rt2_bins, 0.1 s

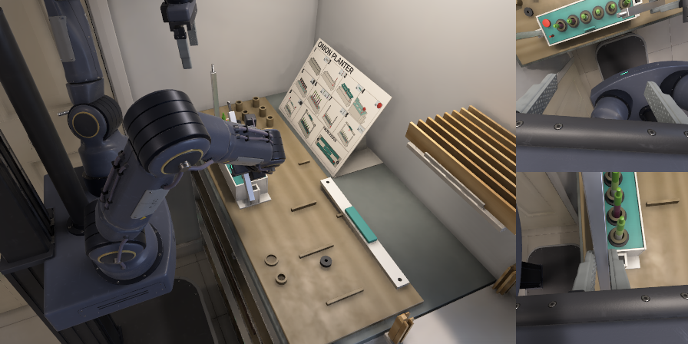R 390 -52 173, 0 63 -78, 100 -1 -1, 15. L 322 118 433, 5 -2 -100, -38 -92 0, 110. Base. Camera 144 -745 854, 28 67 -69, 93 -38 0

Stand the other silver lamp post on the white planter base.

0 130 129 129 143 127 128 254 128 128 128 128 128 128 0 128 128 128
